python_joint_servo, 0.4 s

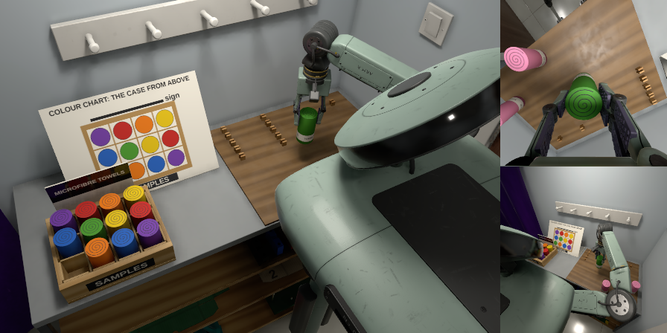R joints 86 113 -65 111 -60 103 -114, 585 -160 971, 1 -1 -100, 54 84 0, 50. Torso joints 545. Base. Camera -128 406 1709, 60 -32 -73, -45 -89 2
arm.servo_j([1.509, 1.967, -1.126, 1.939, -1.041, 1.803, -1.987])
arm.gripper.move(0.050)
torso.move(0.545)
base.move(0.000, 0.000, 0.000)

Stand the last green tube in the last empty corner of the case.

arm.servo_j([1.307, 2.014, -1.040, 2.062, -0.922, 1.778, -1.878])
arm.gripper.move(0.041)
